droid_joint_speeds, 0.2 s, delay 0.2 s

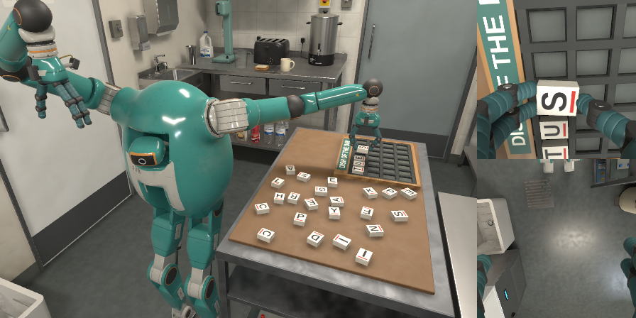R joints 125 43 -60 83 121 -115 -12, 369 -40 387, 0 0 -100, 0 100 0, 126, tips 0 -75 146, 12 74 147, -12 74 147. L joints -66 27 96 65 -111 107 -16, -403 629 81, 2 1 -100, 3 100 1, 36, tips 0 28 145, 12 -26 146, -12 -26 147. Torso joints 483. Base. Camera 903 702 679, -80 -38 -47, -42 91 -2

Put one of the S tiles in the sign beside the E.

[0.00, 0.00, 0.00, 0.01, 0.00, 0.00, 0.01, 0.00, 0.000, 0.000, 0.000, 0.000, 0.000, 0.000, 0.000, 0.000, 0.000, -0.01, -0.01, 0.00, -0.04, 0.01, -0.02, -0.03, 0.83, 0.000, 0.000, 0.000, 0.000, 0.000, 0.000, 0.000, 0.000, 0.000, 0.000, 0.000, 0.000, 0.00]
